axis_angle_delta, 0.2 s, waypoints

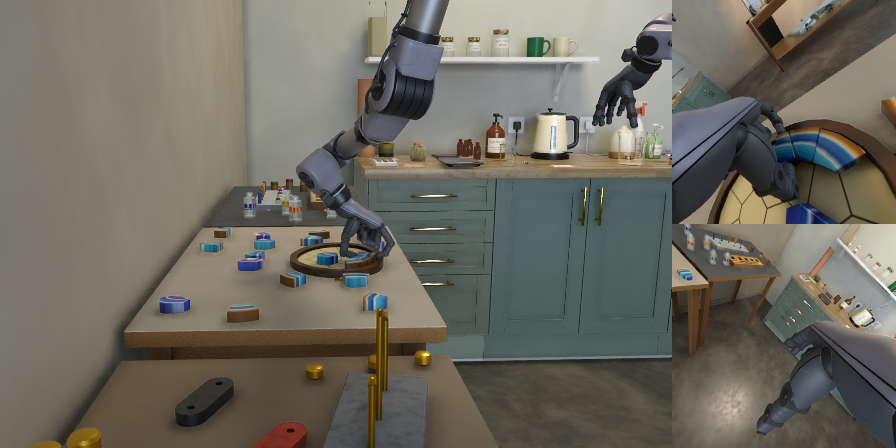R 344 -357 302, 0 0 -100, 100 0 0, 96, tips 15 -12 123, 26 105 124, 5 106 125, -16 106 122, -40 102 103. L 358 263 13, 0 0 -100, 18 98 0, 26, tips 15 -18 109, 23 -73 109, 5 -45 62, -12 -43 55, -28 -40 51. Base. Camera -933 742 375, 93 -30 -20, -30 -95 0

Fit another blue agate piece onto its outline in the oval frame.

right position: 0.0 0.0 0.0
left position: 0.0 0.0 0.4; rotation: 0.79 -0.50 0.35 0.1; gripper: 3.2; thumb: 0.0 0.3 0.0; index: 0.1 -0.4 0.1; middle: 0.0 0.1 0.0; ring: 0.0 0.0 0.0; little: 0.0 0.1 0.1
base: 0.0 0.0 0.0
